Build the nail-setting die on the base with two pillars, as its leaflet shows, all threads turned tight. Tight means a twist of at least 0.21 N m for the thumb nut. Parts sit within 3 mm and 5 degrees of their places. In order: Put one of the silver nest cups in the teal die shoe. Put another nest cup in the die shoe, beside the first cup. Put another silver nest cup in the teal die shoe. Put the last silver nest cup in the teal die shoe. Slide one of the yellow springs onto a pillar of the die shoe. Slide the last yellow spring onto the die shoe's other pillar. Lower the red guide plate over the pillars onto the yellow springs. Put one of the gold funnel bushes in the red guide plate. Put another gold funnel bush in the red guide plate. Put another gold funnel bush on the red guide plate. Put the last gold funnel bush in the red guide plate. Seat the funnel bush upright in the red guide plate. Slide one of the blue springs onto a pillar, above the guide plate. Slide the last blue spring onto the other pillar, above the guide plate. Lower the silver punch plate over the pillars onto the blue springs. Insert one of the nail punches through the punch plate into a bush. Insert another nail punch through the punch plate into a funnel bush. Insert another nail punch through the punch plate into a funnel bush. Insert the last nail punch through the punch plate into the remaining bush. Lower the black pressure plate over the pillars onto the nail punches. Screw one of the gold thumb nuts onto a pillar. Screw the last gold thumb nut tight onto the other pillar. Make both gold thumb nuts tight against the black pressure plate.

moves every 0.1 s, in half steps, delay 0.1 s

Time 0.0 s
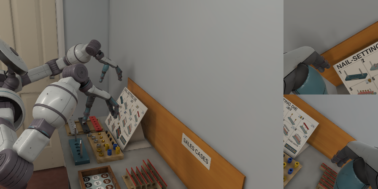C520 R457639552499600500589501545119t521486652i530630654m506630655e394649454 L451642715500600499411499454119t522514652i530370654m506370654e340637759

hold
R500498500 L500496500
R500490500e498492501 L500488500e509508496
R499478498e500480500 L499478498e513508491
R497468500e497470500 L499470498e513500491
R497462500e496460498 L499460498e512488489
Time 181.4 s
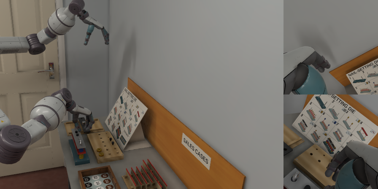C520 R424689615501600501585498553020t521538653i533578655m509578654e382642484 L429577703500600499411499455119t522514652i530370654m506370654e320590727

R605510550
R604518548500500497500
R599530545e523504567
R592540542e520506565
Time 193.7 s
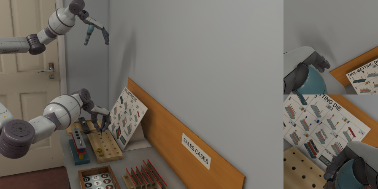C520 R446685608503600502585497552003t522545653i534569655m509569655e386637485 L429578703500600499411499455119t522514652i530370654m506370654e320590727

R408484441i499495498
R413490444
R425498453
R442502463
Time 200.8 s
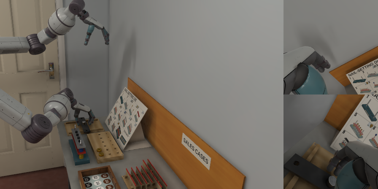C520 R408717687502600500593498537050t522524654i534594655m509594655e376664561 L429578703500600499411499455119t522514652i530370654m506370654e320590727

Rt500499500i500495500m500495500
Ri500495500m500495500
Ri500495500m500500499
Rt500510498i499498499m500498499
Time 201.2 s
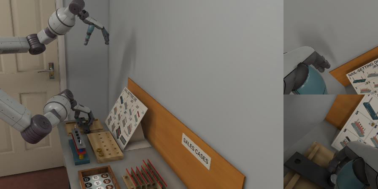C520 R408718687502600500593498537042t522525654i534588655m509588655e376665561 L429577703500600499411499455119t522514652i530370654m506370654e320590727

Rt501520496i499495499m500494498
Rt502527494i499491498m500489497
Rt502523495i499490498
Rt502523494i499488497m499488496
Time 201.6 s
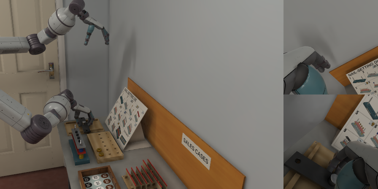C520 R408719687502600500593498537038t522529653i534588655m509588654e376665561 L429578703500600499411499455119t522514652i530370654m506370654e320590727

R500492500e507492500
R500480500
R501454494
R501428484
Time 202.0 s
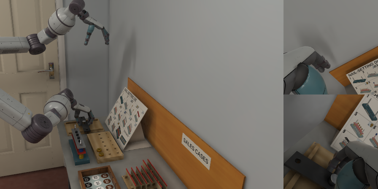C520 R408716687502600500593498537038t521529653i534588654m509588654e377664561 L429577703500600499411499455119t522514652i530370654m506370654e320590727

R504410468e529478472
R506406447e533476454
R510418424e532480435
R509430410e527484421
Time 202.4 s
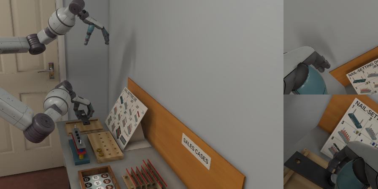C520 R409699679502600501593497537038t521529653i534588654m509588654e382660555 L429578703500600499411499455119t522514652i530370654m506370654e320589727

R510442401e523484412
R512450397e519484407
R512460393e513484402
R512468390e510482397
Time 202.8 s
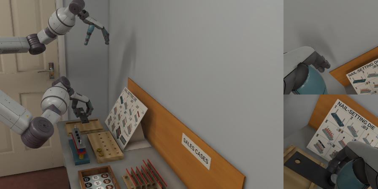C520 R411688660502600501593497537038t521529653i534588654m509588654e386657538 L429578703500600499411499455119t522514652i530370654m506370654e320589727

R512472390e505478393
R513476387e501476391
R511484386e495474387
R514488386e491470385
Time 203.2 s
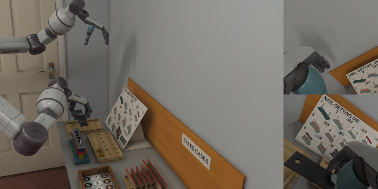C520 R413683638502600501593497537038t521529653i534587654m509588654e387654517 L429578703500600499411499455119t522514652i530370654m506370654e320589727

R514492389e485466387
R512496393e479462389
R510504404e478464400
R508510423e479468419
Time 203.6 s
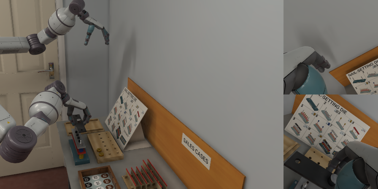C520 R415682616502600501593498537038t521529653i534587654m509588654e384647494 L429578703500600499411499455119t522514652i530370654m506370654e320590727

R505516445e484478443
R505514469
R502512486
hold
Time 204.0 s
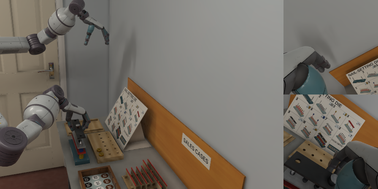C520 R416685606502600501593498537038t521529653i534587654m509588654e380642481 L429578703500600499411499455119t522514652i530370654m506370654e320590727

hold
hold
R498506501
R498516501
R497522500
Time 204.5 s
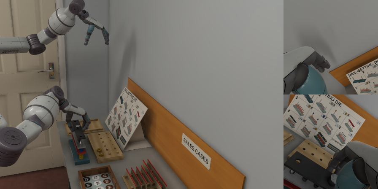C520 R416686606502600501593498537038t521529653i534588654m509588654e379643480 L429577703500600499411499455119t522514652i530370654m506370654e320590727

R499522498
R500522500
R500524500
R500522500
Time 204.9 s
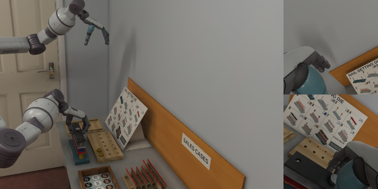C520 R416691606502600500593498537038t521529653i534587654m509588654e378644480 L429578703500600499411499455119t522514652i530370654m506370654e320590727

R500518500
hold
hold
hold
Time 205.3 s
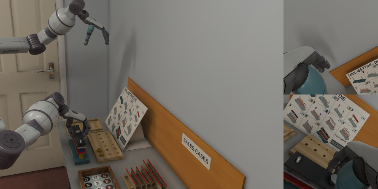C520 R416695606502600500593498537038t521529653i534587654m509588654e377646480 L429578703500600499411499455119t522514652i530370654m506370654e320590727

R499500498t502517496i499491498m500491497
Rt501506499i500497499m500497499
R500500500t500499500i500501500m500501500
hold
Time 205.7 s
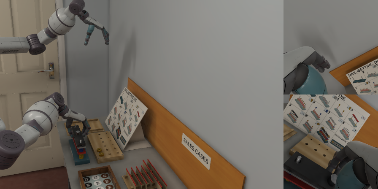C520 R416695606502600501593498537040t522528653i534588654m509588654e377646480 L429578703500600499411499455119t522514652i530370654m506370654e320590727

Ri500501500m500501500
Rt500500499i500501500m500501500
Rt500498500i500503500m500503500
Rt500495500i500505500m500505500
Rt500495500m500504500
Rt500497500
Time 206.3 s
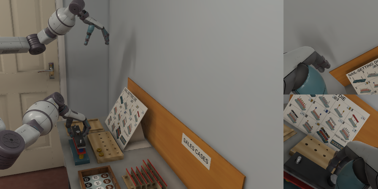C520 R416695606502600501593498537047t521525653i534592654m509592654e377646480 L429578703500600499411499455119t522514652i530370654m506370654e320590727

Ri499500500
hold
R500498500t500502500i500498500m500499500
R500486500t500505500i500495500m500495500
R500472500499496498500
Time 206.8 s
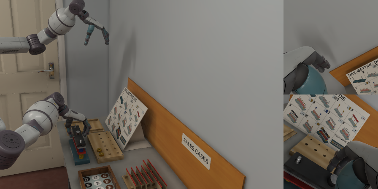C520 R416694606502600501593498537050t521522653i534593654m509594654e377646480 L429578703500600499411499455119t522514652i530370654m506370654e320590727

R507450500499488498500t500504500i500495500m500495500e516468488
R518438497500480500500t500503500i500496500m500496500
R537442493501472502500t500503500
R549466489500468503500t500504500
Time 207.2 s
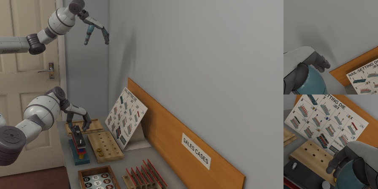C520 R418684606503600501589497546039t521527653i534587654m509587654e379640478 L429577703500600499411500455119t522514652i530370654m506370654e320589727

R561492486500466503500t500499500
R564510486500464503500t500501500
R562526487501464502500
R558534488500462500500
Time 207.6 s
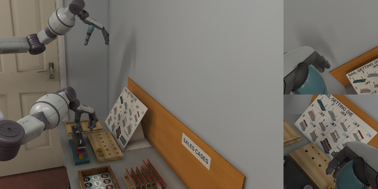C520 R430683603500600500575500566037t521529653i534586654m509586654e382632474 L429578703500600499411499455119t522514652i530370654m506370654e320590727

R553542489500462500500
R551546488501462502500
R549552489501464502500
R547558491501464502500
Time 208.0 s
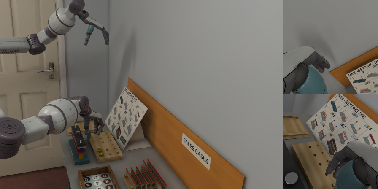C520 R440692601500600500556500583036t522529653i534586654m509586654e383629473 L429578703500600499411499455119t522514652i530370654m506370654e320590727

R537562493500470500500
R528556495500476500500
R515544497500484500500
R509526499500490500500
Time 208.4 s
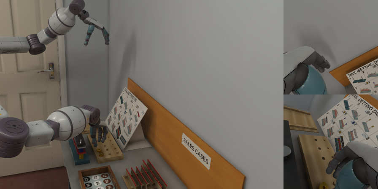C520 R447703599499600500538500592036t522529653i534586654m509586654e385630476 L429578703500600499411499455119t522514652i530370654m506370654e320590727

R500514500
hold
hold
hold
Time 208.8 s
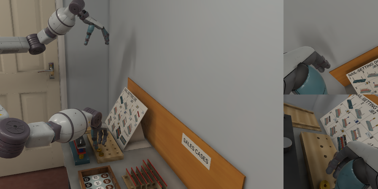C520 R447706599499600500535500594036t522529653i534586654m509586654e385631478 L429578703500600499411499455119t522514652i530370654m506370654e320590727

R500510500e504498502
R500520500
R501530502
R501532502t500501500i500499500m500499500
R500528500t500504500i500496500m500496500
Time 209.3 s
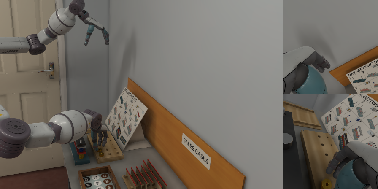C520 R447709599499600500536500593036t522529653i534586654m509586654e385632478 L429578703500600499411499455119t522514652i530370654m506370654e320590727

R500518497t500504500i500496500m500496500
R500508500t500504500i500496500m500496500
Rt500504500i500496500m500496500
Ri500496500m500496500
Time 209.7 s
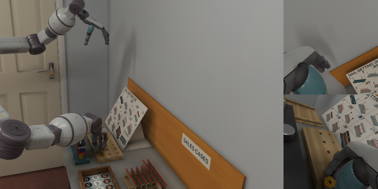C520 R448713599499600500535500593029t522533653i534582654m509582654e385634479 L429578703500600499411499455119t522514652i530370654m506370654e320590727

Rt500504500i500496500m500496500
Rt500505500i500495500m500496500
Rt500500499i500501500m500499500
Rt501509498i499497499m500497499
